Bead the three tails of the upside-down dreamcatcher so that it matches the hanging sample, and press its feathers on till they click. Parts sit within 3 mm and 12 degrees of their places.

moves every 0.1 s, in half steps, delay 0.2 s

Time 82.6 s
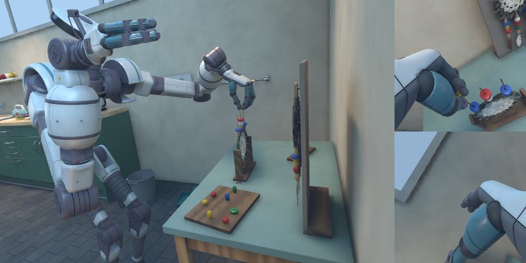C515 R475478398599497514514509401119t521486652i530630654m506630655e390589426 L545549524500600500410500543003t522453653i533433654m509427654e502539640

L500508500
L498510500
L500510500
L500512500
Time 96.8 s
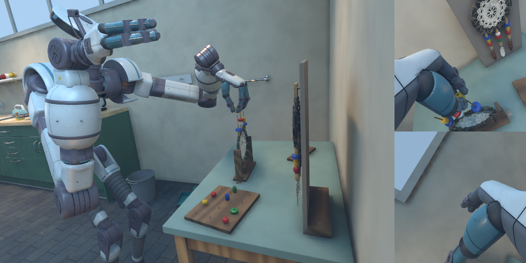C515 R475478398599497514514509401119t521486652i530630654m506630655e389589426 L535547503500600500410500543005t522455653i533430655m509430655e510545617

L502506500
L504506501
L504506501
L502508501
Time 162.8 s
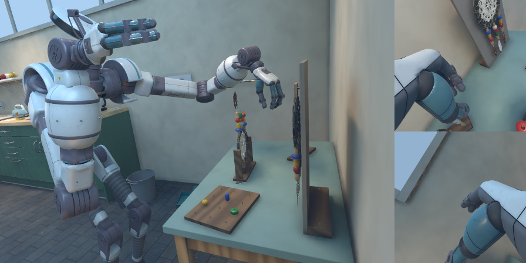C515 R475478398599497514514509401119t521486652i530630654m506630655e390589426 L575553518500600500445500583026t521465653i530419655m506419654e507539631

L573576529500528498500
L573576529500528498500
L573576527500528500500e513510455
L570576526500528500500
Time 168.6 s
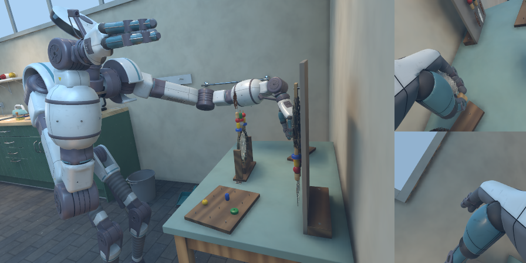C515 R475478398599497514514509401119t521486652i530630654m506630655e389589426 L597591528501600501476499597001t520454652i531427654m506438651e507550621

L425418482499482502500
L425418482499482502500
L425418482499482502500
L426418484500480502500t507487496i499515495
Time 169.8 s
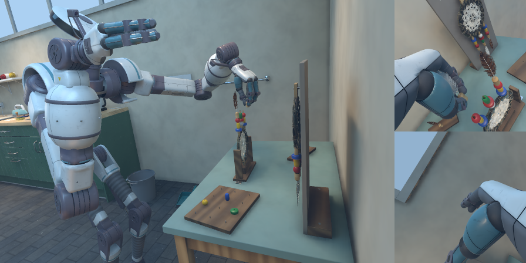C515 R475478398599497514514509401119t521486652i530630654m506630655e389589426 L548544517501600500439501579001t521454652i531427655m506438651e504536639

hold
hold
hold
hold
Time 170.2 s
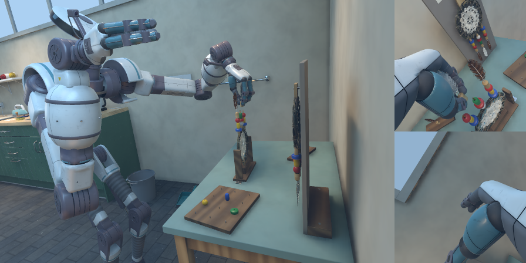C515 R475478398599497514514509401119t521486652i530630654m506630655e389589426 L544543516500600500437500577001t521454652i531427655m506438651e504535638

L497502497
L493504496500498498500
L490504494
L490504494
L490504494498500500500
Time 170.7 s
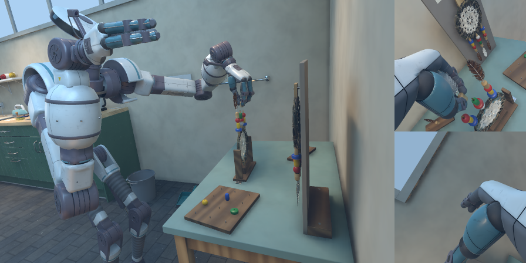C515 R475478398599497514514509401119t521486652i530630654m506630655e389589426 L543543515500600500436500577001t521454652i531427655m506438651e504536638

L490504494
L492504494
L497506495500500498500t507487496i498516494
L501508496
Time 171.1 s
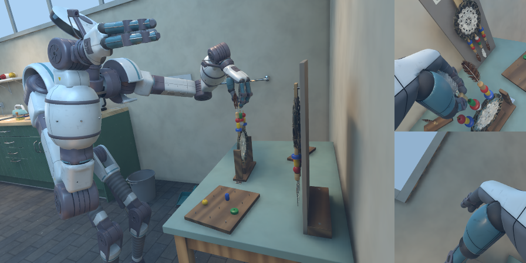C515 R475478398599497514514509401119t521486652i530630654m506630655e389589426 L541544514500600499436501577001t521454652i531427655m506438651e504536638

L502506500
L502506500
L504506499
L504508499
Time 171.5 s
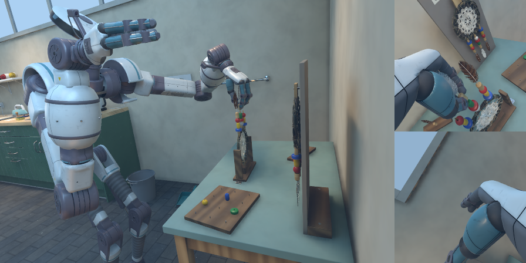C515 R475478398599497514514509401119t521486652i530630654m506630655e389589426 L541545513501600499436502577002t523455652i529427655m506438651e504537638

L502508500t502485495i500515494
L500500500
Lt501486495
hold
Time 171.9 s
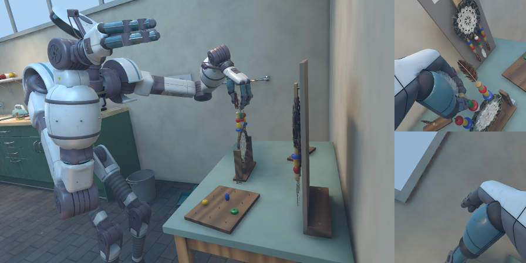C515 R475478398599497514514509401119t521486652i530630654m506630655e389589426 L541546513501600499436502577002t525455653i529427655m506438651e504537638

hold
hold
hold
L500498500
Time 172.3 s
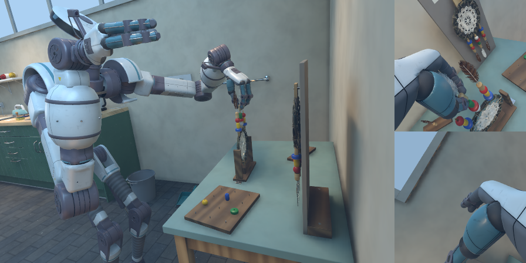C515 R475478398599497514514509401119t521486652i530630654m506630655e389589426 L541546513501600499436502577002t524456652i530427654m506438651e504537638

L498494500
L498492500
L496496501t501486496
L498500500
L500504500
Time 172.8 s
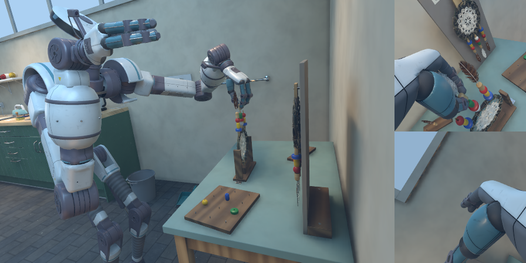C515 R475478398599497514514509401119t521486652i530630654m506630655e389589426 L541545513501600499436502577002t524456652i530427654m506438651e504537638

L504506499
L504508499
L504508499
L502508500
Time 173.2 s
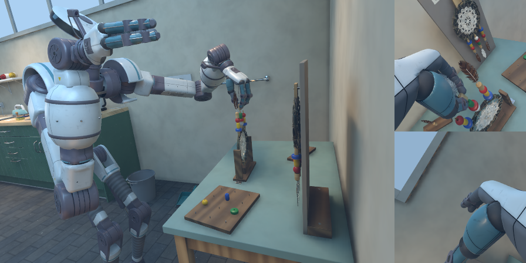C515 R475478398599497514514509401119t521486652i530630654m506630655e389589426 L541545513501600499436502577002t522456653i530427654m506438651e504537638

L500500500
hold
hold
hold
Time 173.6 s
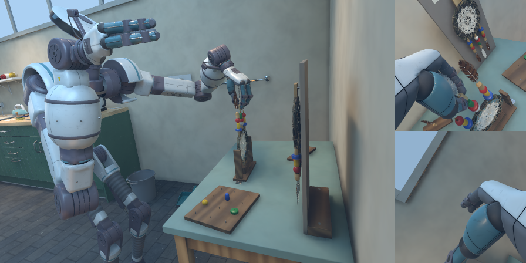C515 R475478398599497514514509401119t521486652i530630654m506630655e389589426 L541546513501600499436502577002t522456653i530427654m506438651e504538638

hold
hold
L500498500
L498494500
L498492500
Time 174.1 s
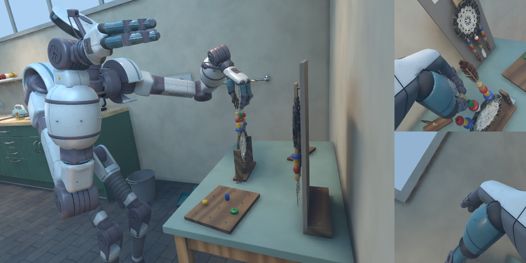C515 R475478398599497514514509401119t521486652i530630654m506630655e389589426 L541546513501600499436502577002t522456653i530427654m506438651e504538638

L498496500502500501500t501486495
L500500500
L502504500
L504506499
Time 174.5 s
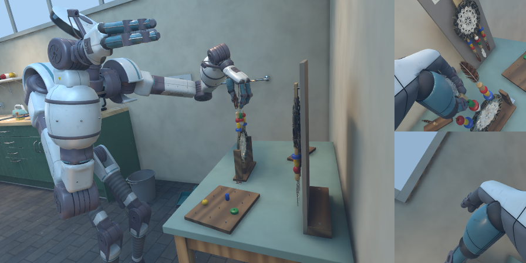C515 R475478398599497514514509401119t521486652i530630654m506630655e389589426 L541545513501600500436501577002t521455652i530427654m506438651e504537637

L504508499t505486496
L502508500
L502508500
L500500500
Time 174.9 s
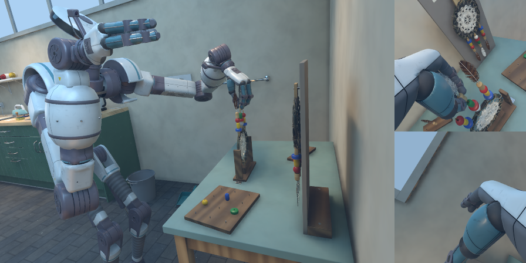C515 R475478398599497514514509401119t521486652i530630654m506630655e389589426 L542546513501600500436500577001t519455652i530428654m506438651e504538637

hold
hold
Lt506486496m500501500
hold
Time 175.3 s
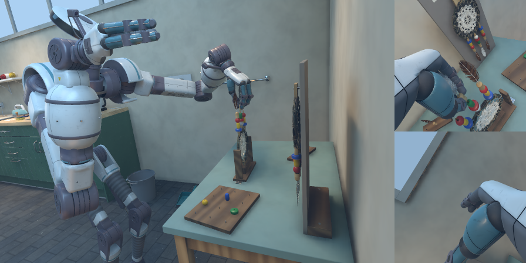C515 R475478398599497514514509401119t521486652i530630654m506630655e389589426 L542546513501600500436500577001t519455652i530428654m506438652e504538637

hold
L502498500
L502494500
L502494500
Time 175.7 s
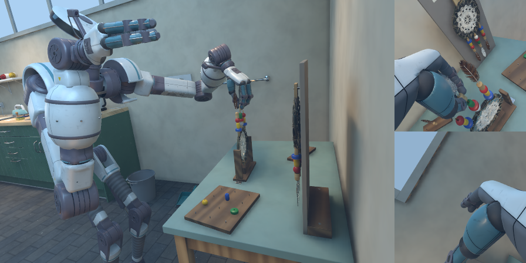C515 R475478398599497514514509401119t521486652i530630654m506630655e389589426 L542546513501600500436500577001t520455652i530428654m506439652e504538637

hold
hold
hold
L496498501t507486496
L490496502
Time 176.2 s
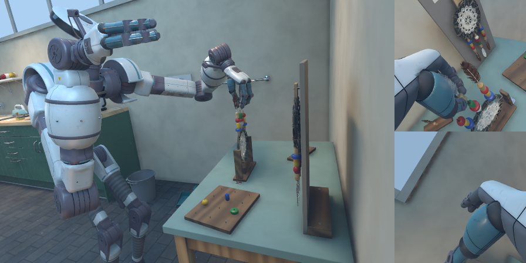C515 R475478398599497514514509401119t521486652i530630654m506630655e389589426 L542545513501600500436500577001t520455652i530428654m506439652e504537636

L490496502
L494500501
L498504500
L502506500
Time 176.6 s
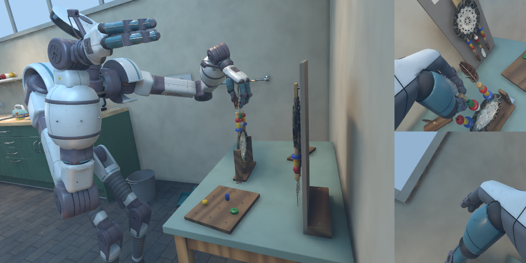C515 R475478398599497514514509401119t521486652i530630654m506630655e389589426 L541544513501600500436500577002t521455653i530428654m506439652e504537637

L502506500
L502506500
L502508500
L502508500
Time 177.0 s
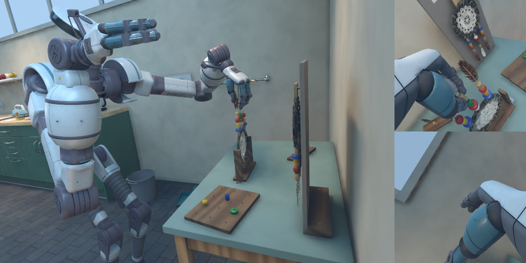C515 R475478398599497514514509401119t521486652i530630654m506630655e389589426 L541546513501600500436500577002t521455653i530428654m506439652e504537637

L502510500
L500510500
L500508500
L500504500
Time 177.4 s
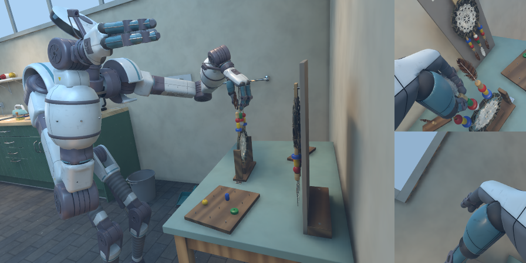C515 R475478398599497514514509401119t521486652i530630654m506630655e389589426 L541548513500600500436500577002t521455653i530428654m506439652e504538638

hold
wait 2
Lt506481493i499518493m500501499
Lt506479493i499519493
Lt506478492i500520492m500502499
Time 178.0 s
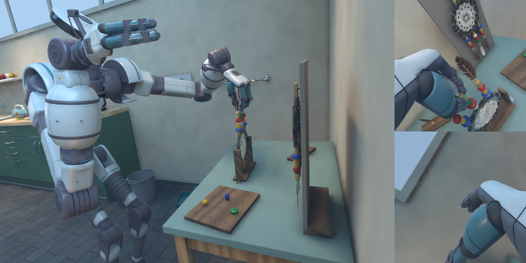C515 R475478398599497514514509401119t521486652i530630654m506630655e389589426 L541548513501600500436500577002t521455653i530428654m506439652e503538638

Lt506479493
hold
hold
hold
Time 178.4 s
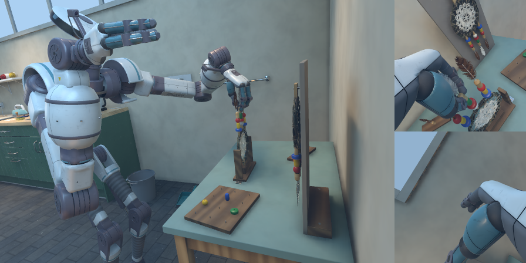C515 R475478398599497514514509401119t521486652i530630654m506630655e389589426 L541548513501600500436500577000t521454652i531428654m506441650e503538638

L498504500
L498508500
L499510502
L499512502
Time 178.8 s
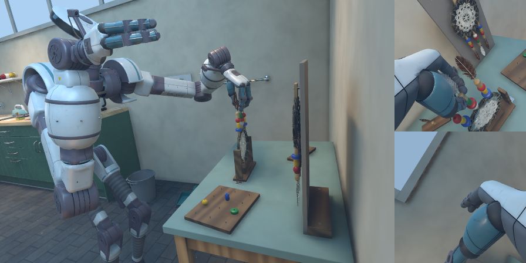C515 R475478398599497514514509401119t521486652i530630654m506630655e389589426 L541548513501600500436500577000t521454652i532428654m506441650e503538638

L499516502
L499520502
L499522502
L500526502t508480493i497521492
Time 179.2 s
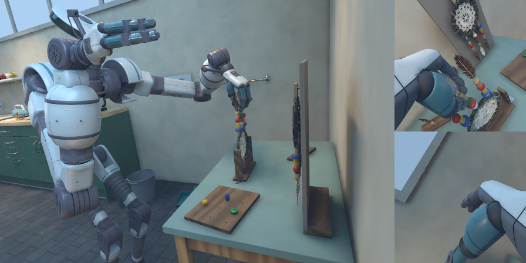C515 R474478398599497514514509401119t521486652i530630654m506630655e389589426 L541549514501600499436501577000t521454652i532428654m506441651e503539639

hold
Lm501502500
Lt500484494m501501501
hold
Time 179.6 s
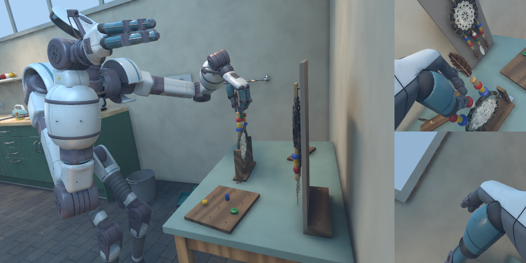C515 R475478398599497514514509401119t521486652i530630654m506630655e389589426 L540551514501600499436501577000t527451652i531431654m506442650e502539640

Lt497484494m500499501
hold
L502508500
L502502500t496484494
L502498500
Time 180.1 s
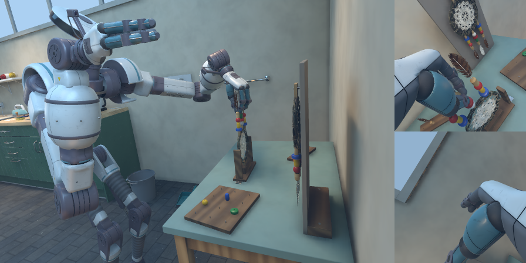C515 R474478398599497514514509401119t521486652i530630654m506630655e389589426 L540551514501600499436501577000t528451652i531431654m506443650e502539640

L502494500
Lt495484494
hold
hold
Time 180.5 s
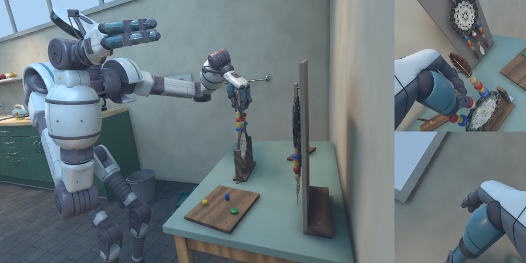C515 R475478398599497514514509401119t521486652i530630654m506630655e389589426 L541550514500600500436501577000t528451652i531431654m506443650e503539639

Lt494487495i498516493
Lt492492497i499513495m500498501
L500502500
Lt494494498i499510497m500499501
Lt499498499i499503499m500501500
